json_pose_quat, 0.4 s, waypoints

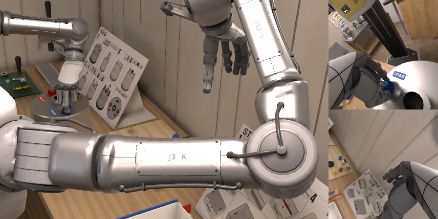R 499 -333 539, 0 0 -100, 100 0 0, 104, tips 9 -10 133, 25 112 135, 7 113 135, -11 113 131. L 607 261 223, 0 0 -100, 86 51 0, 17, tips 16 -35 133, 26 -67 135, 6 -68 135, -12 -47 60. Base. Camera -367 -786 980, 73 50 -48, 58 -82 3
{"right": {"position": [0.499, -0.333, 0.539], "rotation": [0.001, -0.707, -0.707, 0.000], "gripper": 0.104, "thumb": [0.009, -0.010, 0.133], "index": [0.025, 0.112, 0.135], "middle": [0.007, 0.113, 0.135], "ring": [-0.011, 0.113, 0.131]}, "left": {"position": [0.607, 0.261, 0.223], "rotation": [0.001, 0.494, 0.869, 0.000], "gripper": 0.017, "thumb": [0.016, -0.035, 0.133], "index": [0.026, -0.067, 0.135], "middle": [0.006, -0.068, 0.135], "ring": [-0.012, -0.047, 0.060]}, "base": [0.000, 0.000, 0.000]}

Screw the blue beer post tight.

{"right": {"position": [0.499, -0.332, 0.538]}, "left": {"position": [0.606, 0.262, 0.223], "rotation": [-0.001, 0.448, 0.894, 0.000], "gripper": 0.019, "thumb": [0.016, -0.034, 0.133], "index": [0.026, -0.069, 0.135], "middle": [0.006, -0.069, 0.135], "ring": [-0.011, -0.046, 0.060]}, "base": [0.000, -0.001, 0.001]}
